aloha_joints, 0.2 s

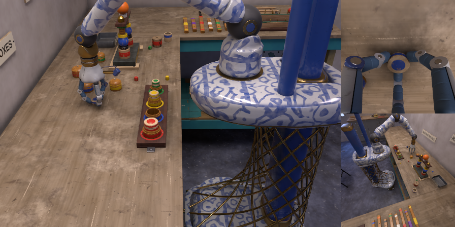R joints -13 53 -22 90 27 42 -80, 578 -15 856, 0 0 -100, 50 86 0, 31, tips 0 -23 145, 21 13 145, -21 12 145. Torso joints 591. Base. Camera 258 1081 1517, 3 -83 -55, -100 -3 -2
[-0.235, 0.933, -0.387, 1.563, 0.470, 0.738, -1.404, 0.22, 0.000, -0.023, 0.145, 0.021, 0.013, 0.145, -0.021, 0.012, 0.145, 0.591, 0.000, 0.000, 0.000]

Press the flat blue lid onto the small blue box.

[-0.248, 0.900, -0.412, 1.606, 0.488, 0.739, -1.433, 0.12, 0.000, 0.013, 0.121, -0.021, -0.013, 0.108, 0.021, -0.012, 0.108, 0.591, 0.000, 0.000, 0.000]
